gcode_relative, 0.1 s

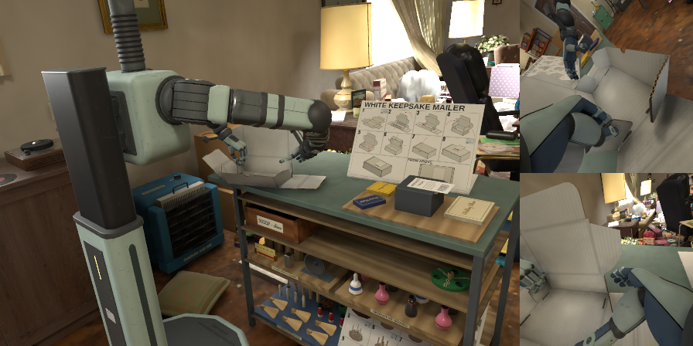R 571 -79 816, -23 81 -55, 97 17 -16, 81, tips 13 -23 96, 18 101 97, 3 102 98, -11 102 95. L 537 155 774, 7 3 -100, -28 96 1, 0, tips 13 -34 104, 16 -44 105, 4 -43 105, -10 -42 102. Base. Camera -503 -949 1283, 68 65 -35, 66 -74 -9

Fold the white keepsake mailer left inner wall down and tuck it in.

T1 G91 G1 X-1.4 Y2.4 Z-4.7 A0.1 B0.0 C0.4 S80.6
